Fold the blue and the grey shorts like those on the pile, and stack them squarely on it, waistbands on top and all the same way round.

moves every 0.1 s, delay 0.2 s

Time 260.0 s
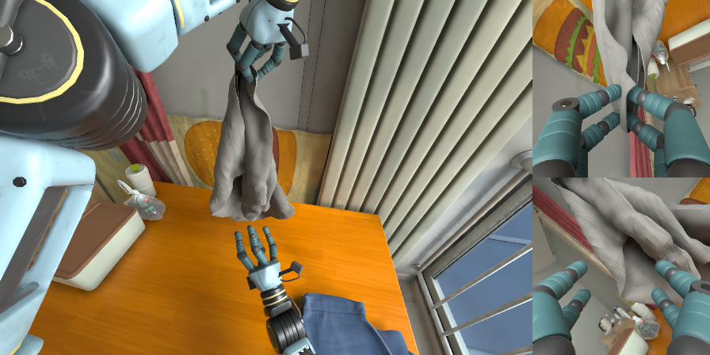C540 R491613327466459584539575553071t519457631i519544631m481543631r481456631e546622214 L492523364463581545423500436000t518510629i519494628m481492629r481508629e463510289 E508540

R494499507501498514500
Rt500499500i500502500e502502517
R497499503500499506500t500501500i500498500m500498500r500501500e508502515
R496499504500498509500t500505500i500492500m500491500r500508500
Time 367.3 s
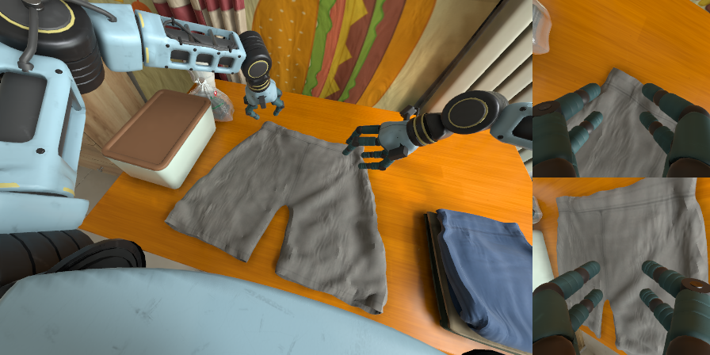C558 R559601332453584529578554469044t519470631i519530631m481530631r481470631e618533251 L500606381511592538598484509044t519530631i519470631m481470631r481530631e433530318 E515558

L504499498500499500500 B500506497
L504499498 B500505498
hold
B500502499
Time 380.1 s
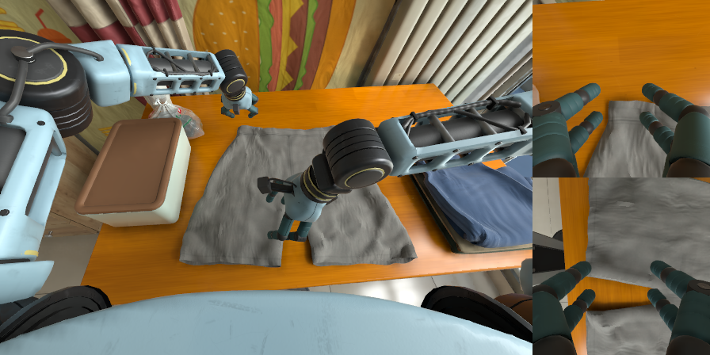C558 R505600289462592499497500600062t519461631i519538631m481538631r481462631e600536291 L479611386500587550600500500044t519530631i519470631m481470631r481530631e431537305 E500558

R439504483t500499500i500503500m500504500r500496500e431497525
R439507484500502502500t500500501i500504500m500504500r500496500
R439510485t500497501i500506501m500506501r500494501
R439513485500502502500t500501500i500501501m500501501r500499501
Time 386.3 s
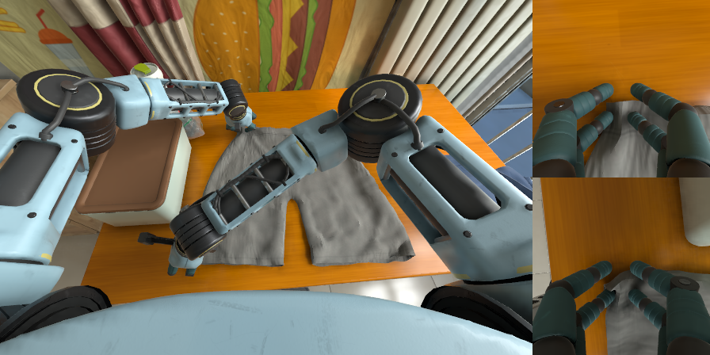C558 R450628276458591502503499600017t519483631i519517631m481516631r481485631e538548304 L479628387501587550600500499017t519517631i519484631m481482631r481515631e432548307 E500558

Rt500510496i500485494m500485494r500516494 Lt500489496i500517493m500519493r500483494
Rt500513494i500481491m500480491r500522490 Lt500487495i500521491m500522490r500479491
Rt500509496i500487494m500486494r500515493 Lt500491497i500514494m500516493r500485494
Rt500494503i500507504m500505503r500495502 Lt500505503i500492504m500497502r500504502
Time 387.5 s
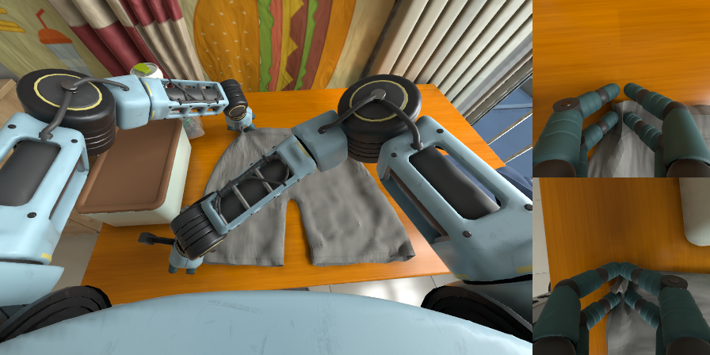C558 R450628276458591502503499600000t519493628i519504628m481510629r481493629e537549303 L479628387501587550600500499000t519509630i519493630m481489630r481510630e432548307 E500558

Rt500513493i500480487m500475486r500524485 Lt500504502i500495502m500499500r500503501
Rt500513494i500481488m500476487r500523486 Lt500500501i500502500m500506498r500496499
Rt500512494i500481489r500523487 Lt499495498i500510496m500513494r500489495
Ri500482489m500477488 Lt499491496i500515493m500518492r500484493
Rr500522487 Lt500492496i500512494m500516493r500486494
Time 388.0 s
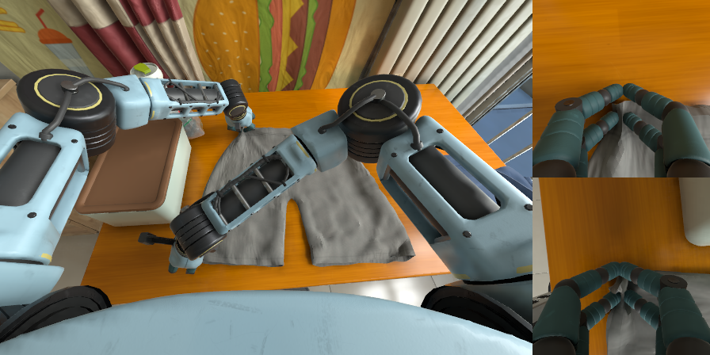C558 R450628276458591502503499600000t519493628i519503628m481510629r481493629e537549303 L479628387501587550600500499000t519509630i519494629m481490630r481510629e432548307 E500558

Ri500482490m500478489r500522488 Lt500493497i500510495m500514494r500487495
Rt500511495i500483490r500521488 Lt500494497i500509495m500513494r500488495
Rm500479489 Lt500495498i500508496m500512495r500489496
Rr500520489 Lr500490496
Ri500484491m500479490 Li500507496m500511495
Rt500510495m500480490 Lt500495498
Ri500485492m500481491r500519490
Li500507497m500511496r500491497
Rt500509496r500518491
Ri500486492
Rm500482491
Rm500482492 Lt500502502i500494502m500499501r500501502
Rt500508497i500488494m500483493r500516492 Lt500498502i500501502r500503502
Rt500514493i500480488m500475487r500524486 Lr500503501
Rt500517491i500476484m500471483r500528482 Lt500495500
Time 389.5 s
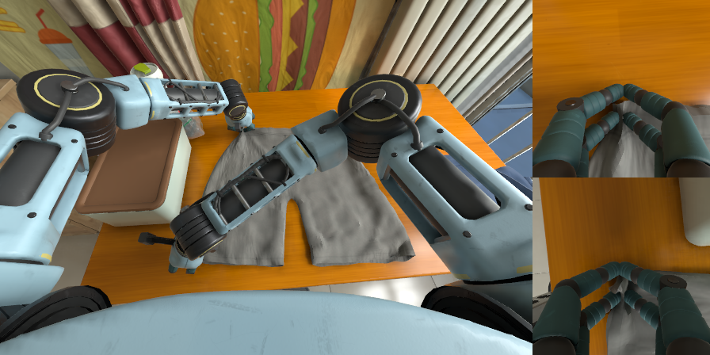C558 R450628276458591502503499600000t519493629i519504628m481510629r481493629e537549303 L479628387501587550600500499000t519508630i519495629m481490631r481510630e432548307 E500558

Rt500517490i500475483m500471482r500529481 Lt500493499i500506500
Lt500493499
Lt500492496i500512494m500509496r500493497
Lt500484491i500524486m500522490r500480491
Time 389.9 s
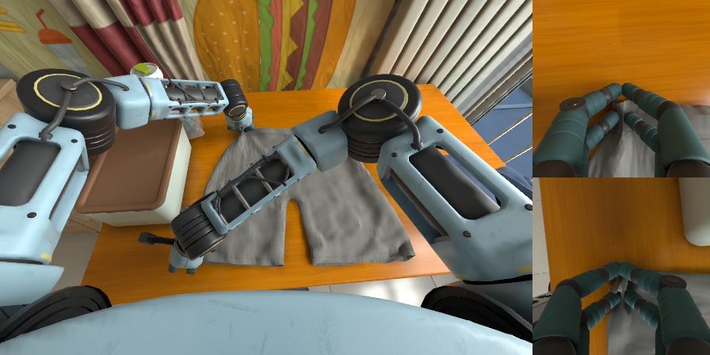C558 R450628276458591502503499600000t519494629i519504628m481510629r481493629e537549303 L479628387501587550600500499000t519507632i519494632m481490631r481511630e432548307 E500558

Lt500477486i500534476m500532481r500470483
Lt500475484i500536473m500533478r500468480
Lt500476485
hold
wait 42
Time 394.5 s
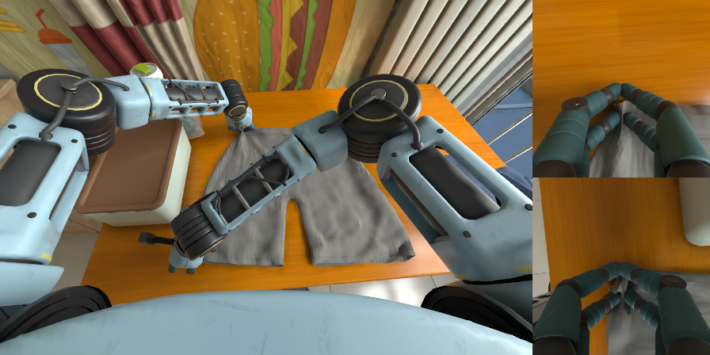C558 R450628276458591502503499600000t519494629i519504628m481510629r481493629e537549303 L479628387501587550600500499000t519504631i519495632m481492631r481509630e432548307 E500558

hold
hold
hold
hold
hold
hold
hold
hold
Lr500469481
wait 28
R500500499
R501490500499503499500 L500499499
R502479501499505499500 L500496499
R504468502499507498500m500471482e506481501 L500493500
R507463502499508498500t500499503i500502503m500504502r500496502 L501490499
R509462502500508498500i500501503 L502488499
R511463502500508498500t500501502 L503487499
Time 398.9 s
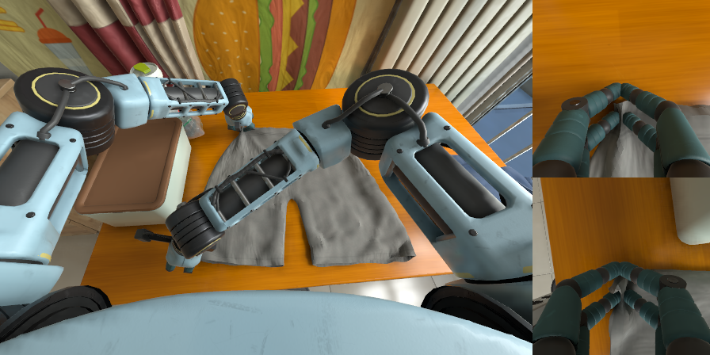C558 R451623276459591503507500600000t519494629i519504628m481510629r481493629e539546303 L479627386501587550600500499000t519504631i519495632m481492631r481508630e432548306 E500558

R513464502500508497500t500505500i500496501 L503487499
R514464503499508497500t500506499i500495500 L503487499
R516465503499509497500t500507499i500494499 L503487499
R517466503498510498500t500509495i500486493m500488495r500512495e516480499 L503487499
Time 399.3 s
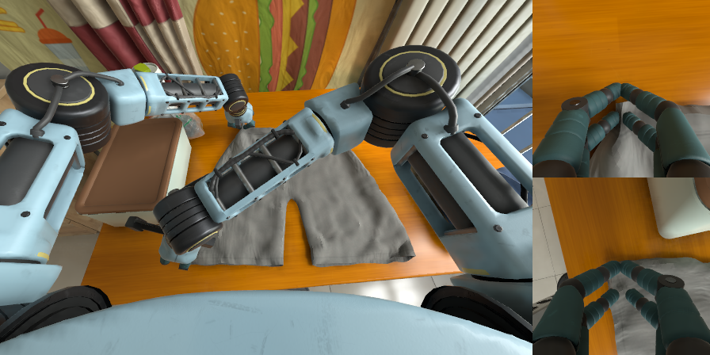C558 R454612277461592506516500599000t519493632i519506632m481513631r481489631e542540303 L479624386501587550600500499000t519504631i519495632m481491631r481508630e432546306 E500558

R520468502498511498500t500512494i500483491m500484494r500516493 L504487499
R523469502498511498500t500505497i500493496m500495499r500505498 L505487499
R525471502498511498500t500504498r500501500 L505488499
R527472503499511497500t500503498i500494497 L506488499
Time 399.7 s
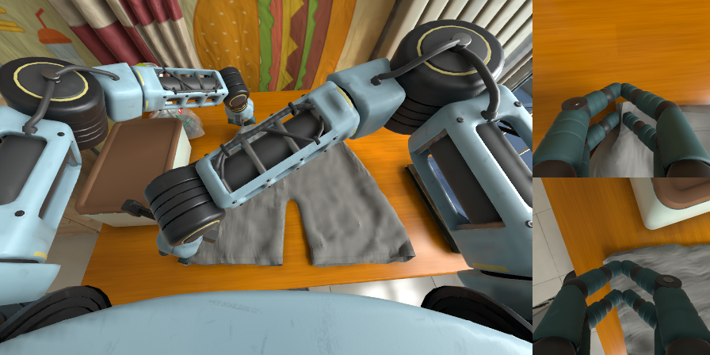C558 R459601278464593508526501597000t519495632i519506632m481507629r481495629e547534303 L480620386501587550600500499000t519504631i519495632m481491631r481508630e432544306 E500558

R528474503499510498500 L506488499
R529474502499510498500i500494497 L506488499
R529476502499510498500 L506488499
R530476502498509498500i500495497 L506488499e507494501
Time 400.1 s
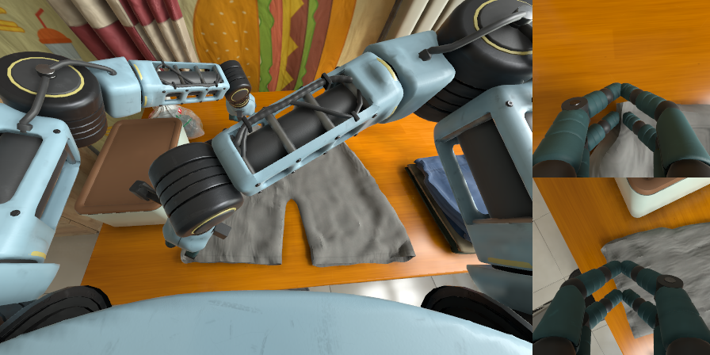C558 R467592279467594511537502593000t519494631i519506632m481508630r481494630e554529303 L482616386501587550600500499000t519504631i519495632m481491631r481508630e432543306 E500558

R530476503498509498500t500503498 L506488499
R529478502498508498500 L506489499
R522484501499506498500 L504492499
hold
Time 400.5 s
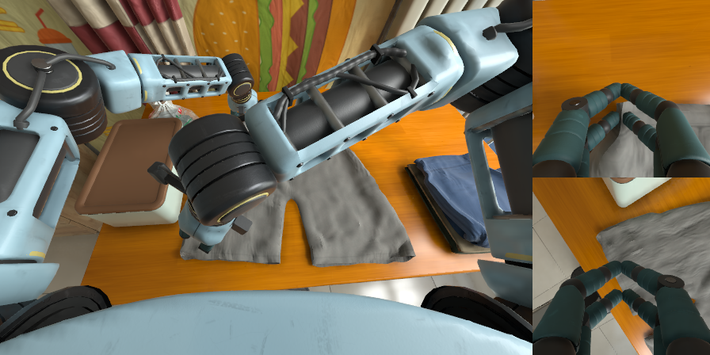C558 R476585280470594512546503589000t519494631i519506631m481508630r481494630e563525302 L484613386501587550600500499000t519504631i519495632m481491631r481508630e433541306 E500558

R505497500t500503499i500496498
hold
hold
Rt500502499 L500499499
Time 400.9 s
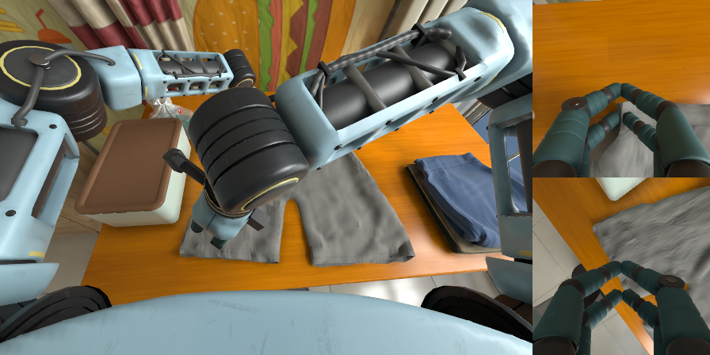C558 R481581281472595513551503586000t519494631i519506631m481508630r481494630e567524301 L484611386501587550600500499000t519504631i519495632m481491631r481508630e434540306 E500558

hold
hold
hold
Ri500496498 L501499499
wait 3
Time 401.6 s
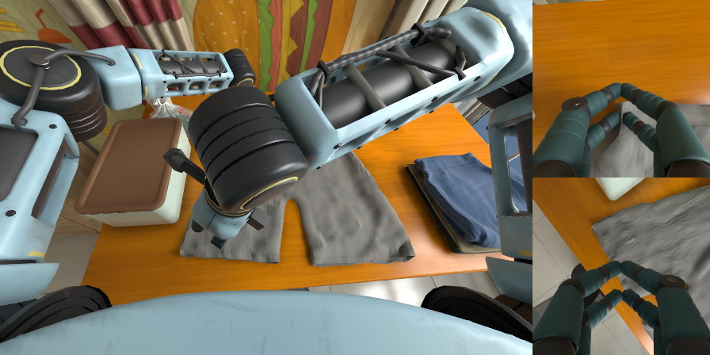C558 R481581281472595513551503586000t519493631i519506631m481508630r481494630e567524301 L484611386501587550600500499000t519504631i519495632m481491631r481508630e434540306 E500558

hold
R495505499501497501500t500501499i500497498
R489511499501495501500t500496499i500503499m500501500r500498500
R485517499501492502500t500491500i500509500m500504501r500494501
R483519499501491502500t500490501i500511501m500506501r500492501
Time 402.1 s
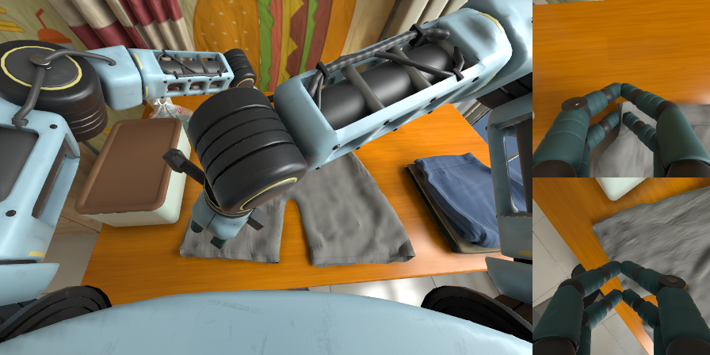C558 R481581281471595513550503587000t519493631i519506631m481508630r481494630e567524301 L485611386501587550600500499000t519504631i519495632m481491631r481508630e434540306 E500558

R482519498501491503500t500492501i500510501m500507501r500492501
R483519498501491502500t500494500i500508500m500507500r500492500
R483519498502491503500i500504500m500505500
R483520499502491502500t500496500i500505500m500506500r500494500
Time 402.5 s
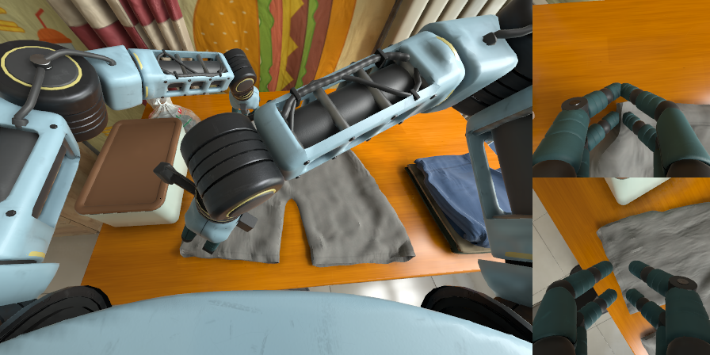C558 R475587281469594511542503591018t519483631i519517631m481514631r481486631e563527302 L485611386501587550600500499000t519504631i519495632m481491631r481508630e434540306 E500558

R482519499502491503500i500503500e488509503
R482520499501491502500t500496500i500504500m500506500r500495500
R482519498501490503500m500504500r500496500
R483519498501490502500t500495500i500504500m500505500r500495500
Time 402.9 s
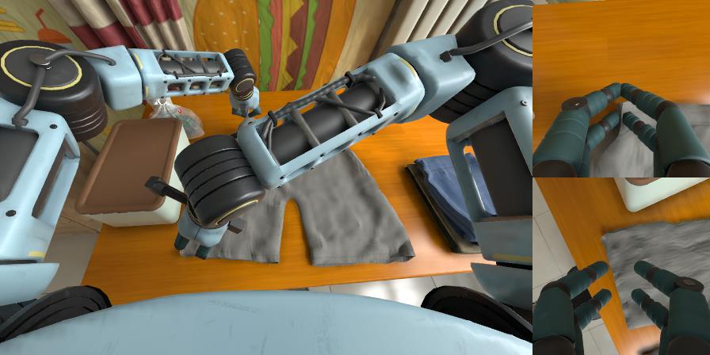C558 R470593281465593509532502595028t519478631i519522631m481520631r481480631e559531304 L485611386501587550600500499000t519504631i519495632m481491631r481508630e434540306 E500558

R483519499502491503500t500497500r500496500
R483519499501491502500t500496500i500505500m500505500r500494500
R483519499502491503500r500496500
R483520498501491502500t500495500i500505500m500505500r500495500
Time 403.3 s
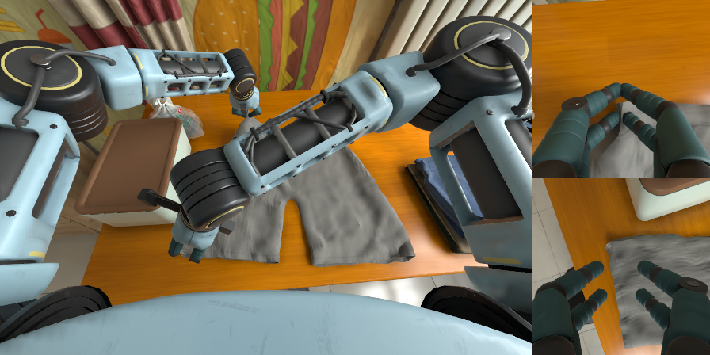C558 R464600281463592507523502597036t519474631i519526631m481525631r481475631e554534304 L485611386501587550600500499000t519504631i519495632m481491631r481508630e434540306 E500558

R483519499501491503500m500504500
R483520498501491502500t500495500i500505500m500506500r500495500
R482519499502490503500r500496500
R483518499502491502500m500503500
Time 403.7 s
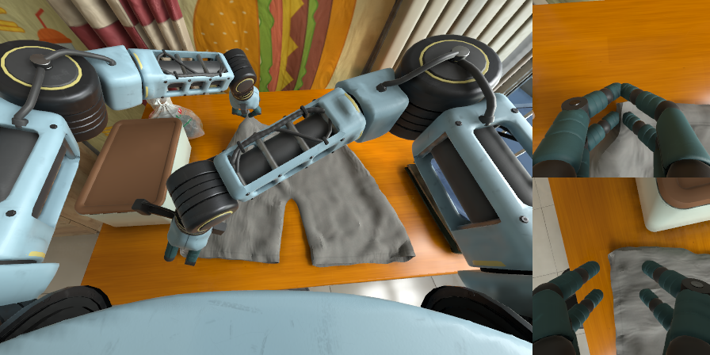C558 R458606280460592504513501599046t519469631i519531631m481530631r481470631e550538305 L485611386501587550600500499000t519504631i519495632m481491631r481508630e434540306 E500558

R488513499501493502500
hold
hold
hold
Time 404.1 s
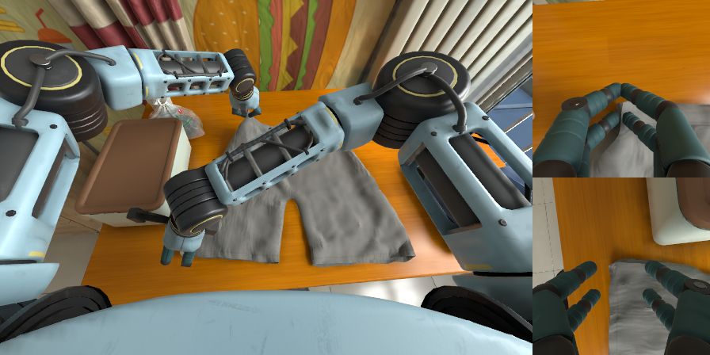C558 R453611280458591501504500600051t519466631i519533631m481534631r481467631e546542305 L485611386501587550600500499000t519504631i519495632m481491631r481508630e434540306 E500558

hold
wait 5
R501506498
R500513498e498503500
R500519498
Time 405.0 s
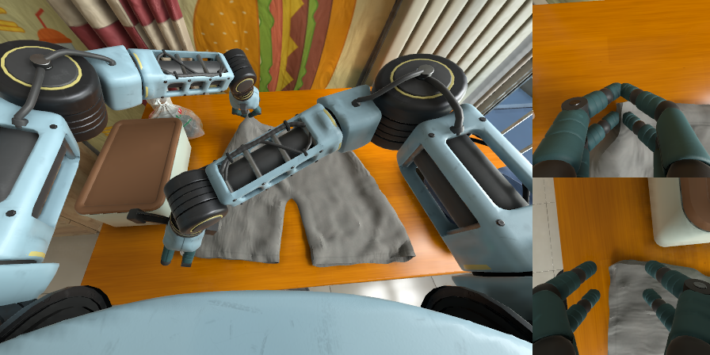C558 R453612280458591501503500600051t519466631i519534631m481534631r481467631e546543305 L485611386501587550600500499000t519504631i519495632m481491631r481508630e434540306 E500558

R499521498
R499521498
R500521498
R500521499
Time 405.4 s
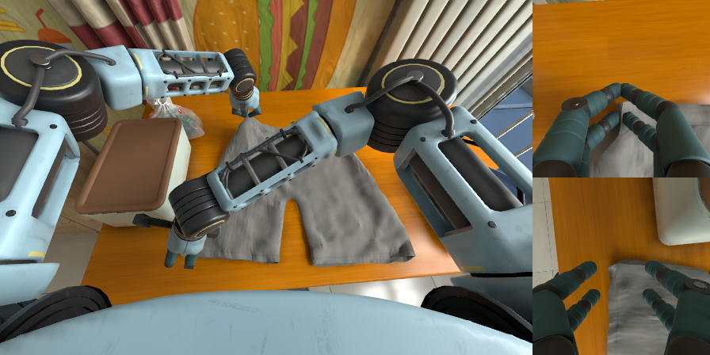C558 R453617280458591501503500600051t519466631i519534631m481534631r481467631e545545305 L485611386501587550600500499000t519504631i519495632m481491631r481508630e434540306 E500558

R500521499
R500521498
R500520499501500500500
R501515499
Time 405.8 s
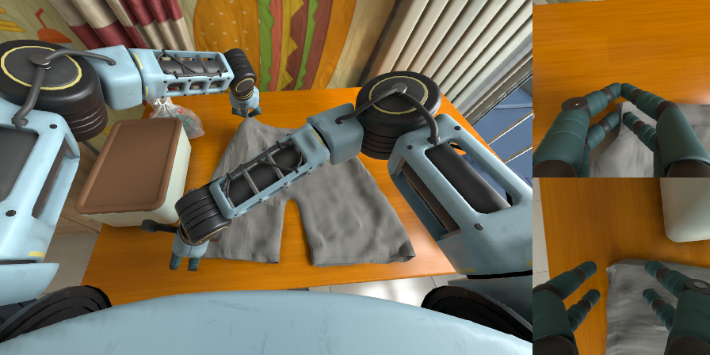C558 R453624280458591501503500600051t519466631i519534631m481534631r481467631e543548305 L485611386501587550600500499000t519504631i519495632m481491631r481508630e434540306 E500558

hold
hold
L500499499
L500499499
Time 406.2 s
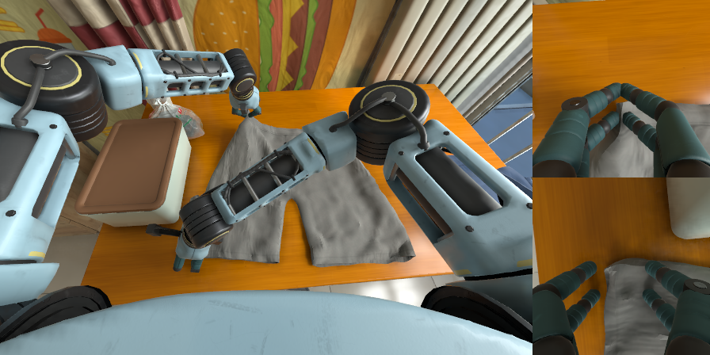C558 R453628280458591502503499600051t519466631i519534631m481534631r481467631e543551304 L485611386501587550600500499000t519504631i519495632m481491631r481508630e434540306 E500558

Rr500499500
Rt500501500i500499500m500499500r500501500
R501502500t500504499i500493499m500493499r500507499
R501503501t500509499i500486498m500486498r500514498
Rt500516497i500476494m500475494r500525494
R500502502t500517496i500476492m500474492r500526492
Rt500497501i500507502m500504502r500494502
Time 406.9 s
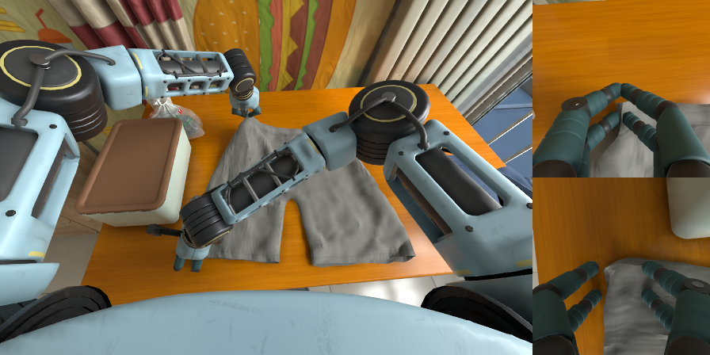C558 R453628280458591502503499600042t519470630i519528630m481530630r481471630e542551304 L485611386501587550600500499000t519504631i519495632m481491631r481508630e434540306 E500558

R500500501t500493503i500513505r500487505
R501500501t500492503i500515505m500517506r500485505e500497500
R501501502t500499501i500504501r500491503
R501502503t500501500m500510503r500493502
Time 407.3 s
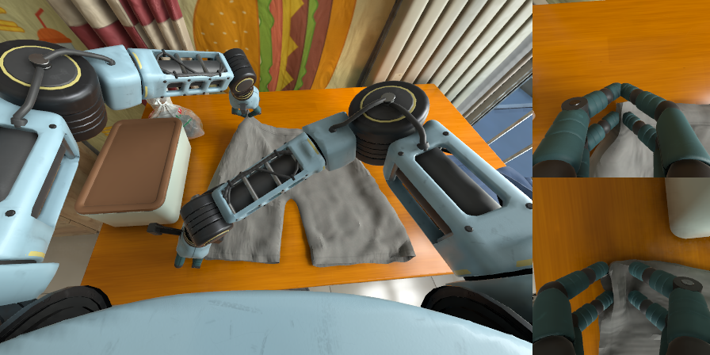C558 R453628280458591502503499600027t519476630i519520630m481518629r481482629e543551304 L485611386501587550600500499000t519504631i519495632m481491631r481508630e434540306 E500558

R500503504m500505502r500497501
R500503504t500507498i500488497m500490497r500511497
Rt500515495i500477492m500478492r500523492
R500503503t500521491i500468485m500468484r500534484
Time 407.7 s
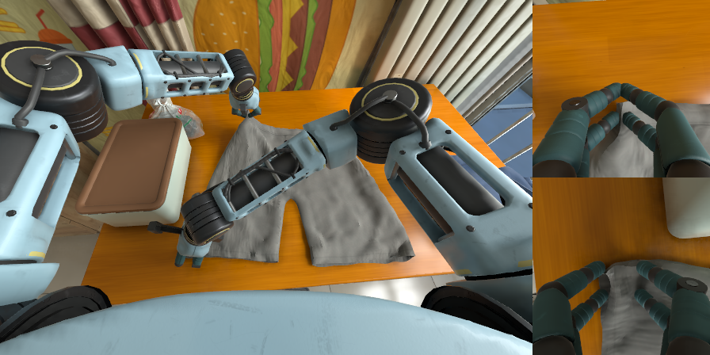C558 R453628281458591502503499600032t519475631i519524631m481523631r481476631e543551305 L485611386501587550600500499000t519504631i519495632m481491631r481508630e434540306 E500558

R501501502t500519492i500473486m500471485r500529485
R501500502t500511497i500486494m500481492r500518492
R501499502t500505500i500494499m500488497r500511497
R501500502t500500502i500500502m500495500r500504500
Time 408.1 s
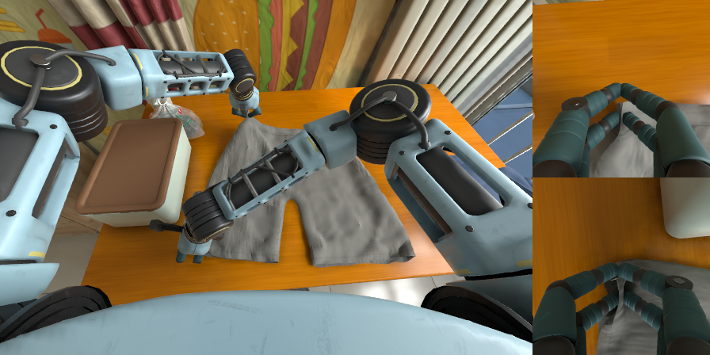C558 R453629282458591502503500600000t519490626i519504624m481509626r481492626e543551304 L485611386501587550600500499000t519504631i519495632m481491631r481508630e434540305 E500558

R500500503t500503500i500496500m500492498r500508498
R500501503t500506498i500493497m500489495r500512495
Rt500509496i500488494m500485493r500516493
R501501502t500512495i500484492m500481490r500520490
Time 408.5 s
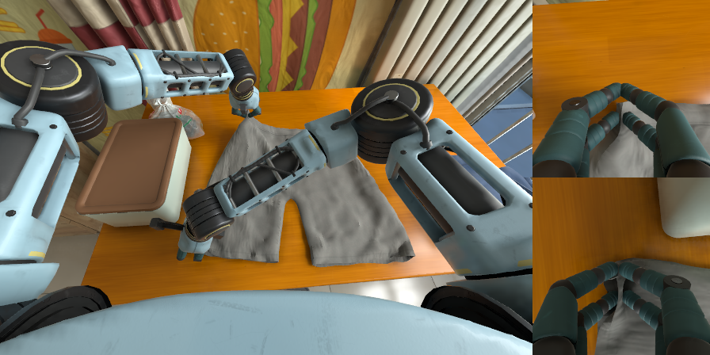C558 R453629283458591501503500600000t519489629i519505627m481508628r481491628e543551305 L485611386501587550600500499000t519504631i519495632m481491631r481508630e434540306 E500558

R501501502t500515493i500481489m500477487r500524487
R501501503t500516492i500478486m500474484r500527484
R500501503t500517492m500473484
Rm500473483
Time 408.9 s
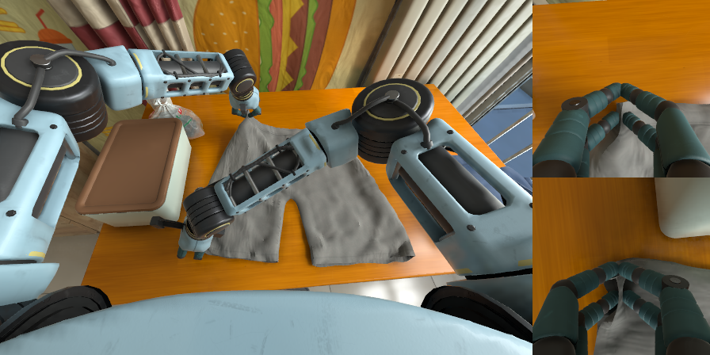C558 R453629284458591502503500600000t519490628i519505627m481508628r481492628e544551305 L485611386501587550600500499000t519504631i519495632m481491631r481508630e434540306 E500558

Ri500477485
Rt500517491r500528483
hold
hold
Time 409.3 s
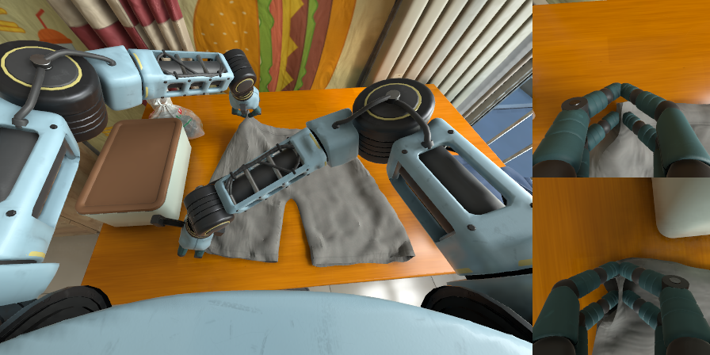C558 R453629285458591501503500600000t519493628i519503627m481508629r481492628e544551305 L485611386501587550600500499000t519504631i519495632m481491631r481508630e434540306 E500558

Rm500472483
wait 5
R501495500
R502488500
R502482500m500472482
R503478499500501500500t500510495i500485491m500479488r500522488
R504478499500502500500t500504498i500493497m500487494r500513494
R504477499500504499500t500504499i500494498m500488495r500512495
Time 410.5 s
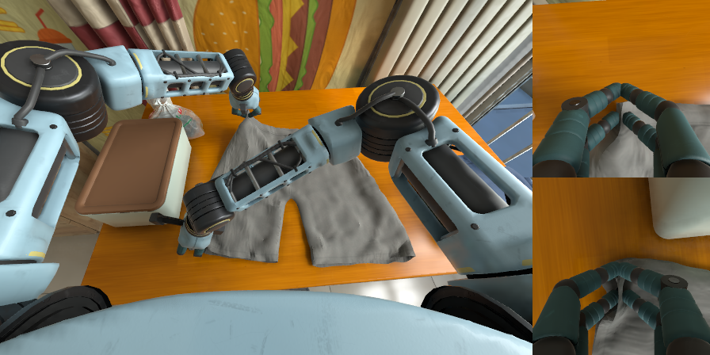C558 R453626285458591502503500600000t519493628i519503627m481508629r481492629e545549305 L485611386501587550600500499000t519504631i519495632m481491631r481508630e434540305 E500558

R506478499500504499500e505486500
R506478499499504499500t500507497i500490495m500485493r500516493e506485500
R507479500500504499500t500500503i500502504m500504502r500496502
R508478499500504499500t500500502i500502503
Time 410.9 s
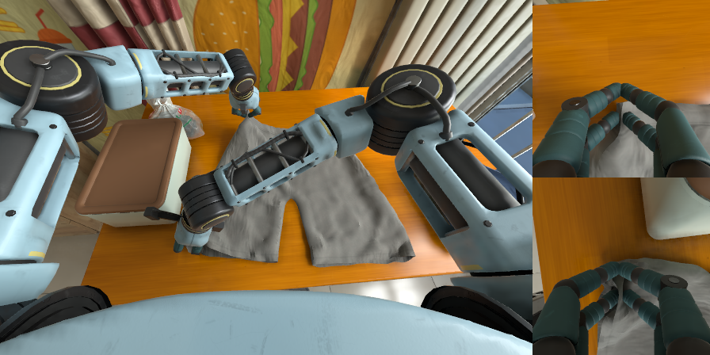C558 R454619285458591503506500600000t519492629i519504628m481508630r481492629e546546305 L485611386501587550600500499000t519504631i519495632m481491631r481508630e434540306 E500558

R508479500500504498500t500501501i500501502m500503501
R508479499t500505500i500497501
R508481500500503499500i500496500
R506487499t500505500i500495500
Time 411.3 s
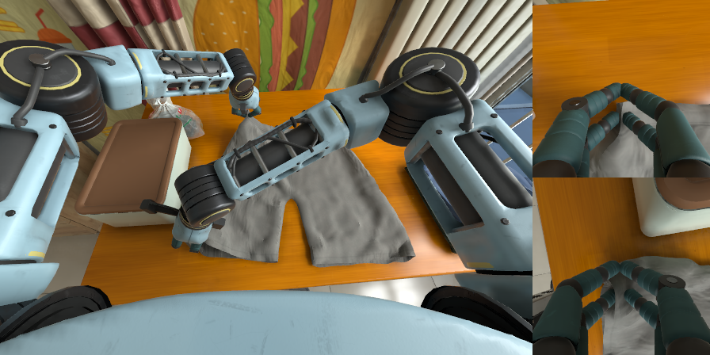C558 R457612285459591504510500599000t519491631i519506631m481511631r481489631e549541305 L485611386501587550600500499000t519504631i519495632m481491631r481508630e434540306 E500558

R503492499t500507499i500494499
R501497499t500510495i500486493m500488495r500513495 Lr500470480
Rt500513493i500482490m500483493r500517493
Rt500505497i500492496m500495499r500506499
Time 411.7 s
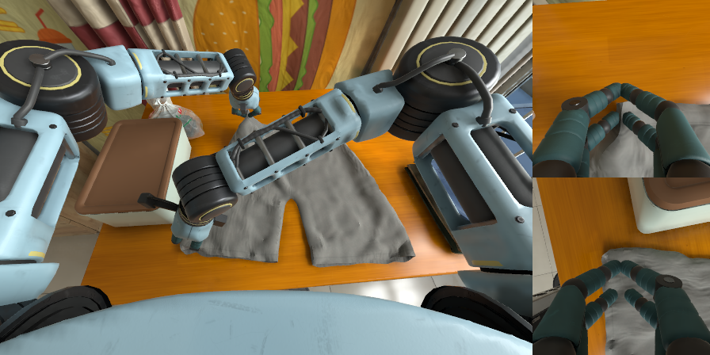C558 R458608285460592505513500599000t519494633i519506633m481512631r481488631e550539305 L485611386501587550600500499000t519504631i519495632m481491631r481508630e434540306 E500558

Rt500501499i500497498m500502501r500498501
Rt500485504i500513503m500516505r500484505
Rt500465505i500535505m500531507r500462506
Rt500450501i500555500m500545503r500457503
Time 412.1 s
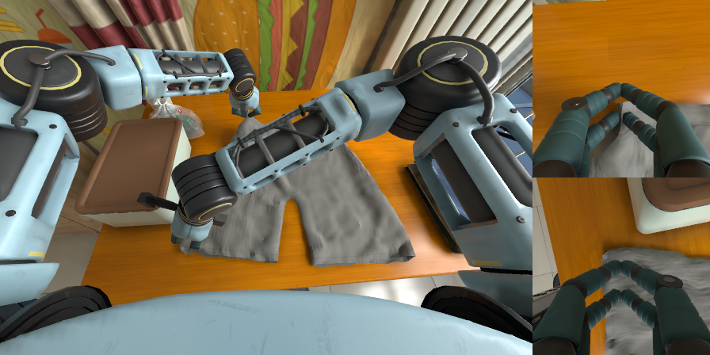C558 R458607285460592505513500599000t519493632i519506632m481508630r481492630e551539305 L485611386501587550600500499000t519504631i519495632m481491631r481508630e434540306 E500558

Rt500461498i500542499m500545498r500461499
Rt500473495i500532494m500533495r500470495
Rt500486495
Rt500492497
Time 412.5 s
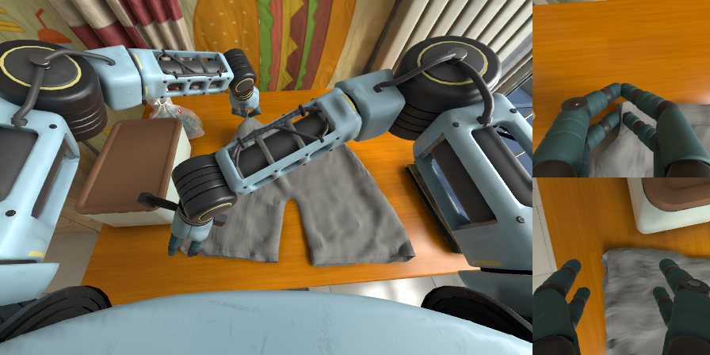C558 R458607285460592505513500599094t519444635i519554635m481553635r481448635e550539305 L485611386501587550600500499000t519504631i519495632m481491631r481508630e434540306 E500558

Rt500497498
R500501499t500502501i500497501m500498501r500502501
R499503498t500509503i500486504m500487504r500513504
R498506497500499500500t500505500i500496499m500496499r500504499
R497507497i500499498m500499498
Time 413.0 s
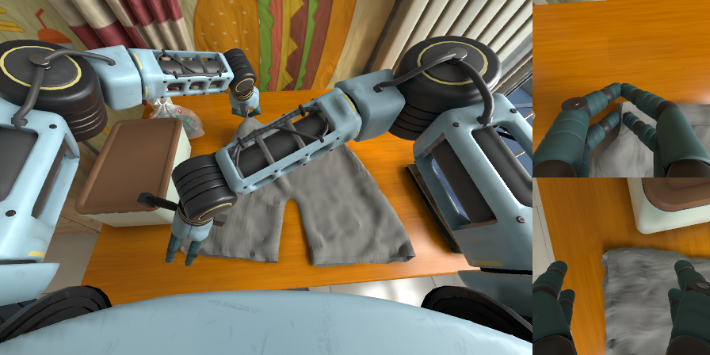C558 R458608285460592505513500599112t519434631i519566632m481565632r481435632e550539305 L485611386501587550600500499000t519504631i519495632m481491631r481508630e434540306 E500558

R496507497500498501500t500500498i500502497m500502497r500498497
R496507497i500502499m500502499r500498499
R496507497t500508501i500489502m500489502r500511502
R497508497500499500500t500504500i500496500m500496500r500504500
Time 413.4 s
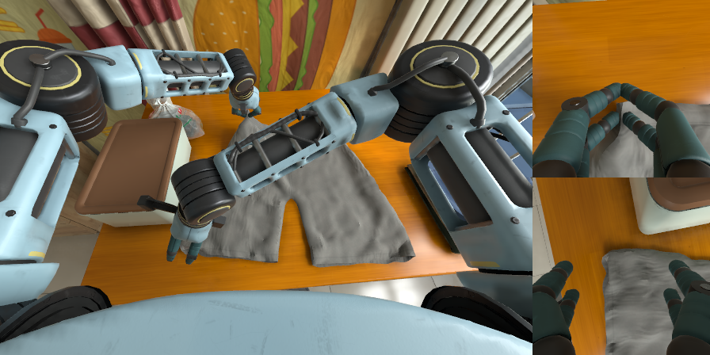C558 R457610285460592505512500599104t519440631i519560632m481560631r481440631e549540305 L485611386501587550600500499000t519504631i519495632m481491631r481508630e434540306 E500558

R497507497500498500500t500504499m500497499r500503499
R497507497t500502500i500499499m500499499r500501499
R497507497t500505500i500498499m500497499r500503499
R497507497500499501500t500504500i500497499m500496500r500504500
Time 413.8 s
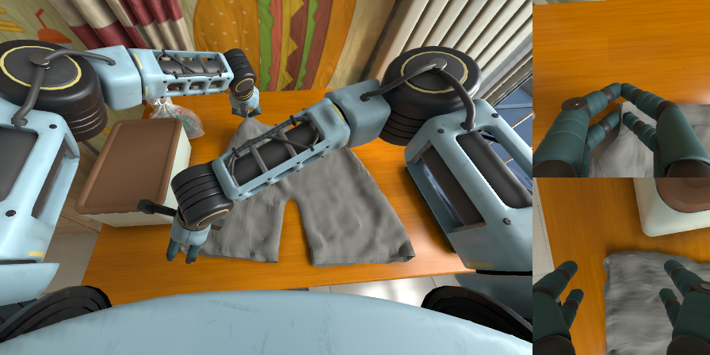C558 R456612284460591504510500599094t519445631i519555632m481555632r481445632e548541305 L485611386501587550600500499000t519504631i519495632m481491631r481508630e434540306 E500558

R497507497500499501500t500504500i500496500m500496500r500505500
R497507498500498501500t500503500i500495500m500495500r500504500
R497506498t500505500i500495500m500495500r500505500
R498506498i500495500m500495500r500505500
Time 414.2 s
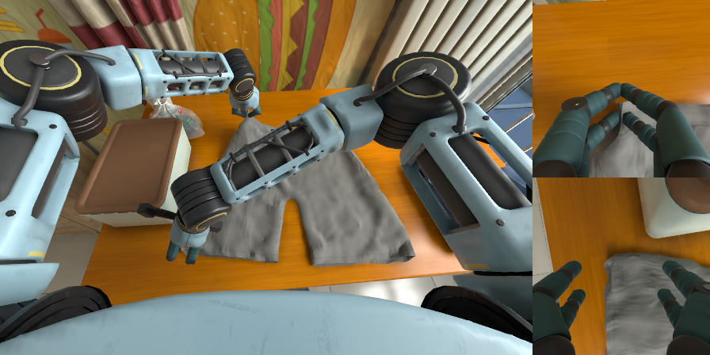C558 R455614283459591503509500600086t519450631i519552631m481551631r481449631e547543305 L485611386501587550600500499000t519504631i519495632m481491631r481508630e434540306 E500558

R498506498501499500500t500505500i500495500m500495500r500505500
R498506498i500495500m500495500r500505500
R498506498500498501500t500505500i500495500m500495500r500505500
R498506497i500495500m500495500r500505500
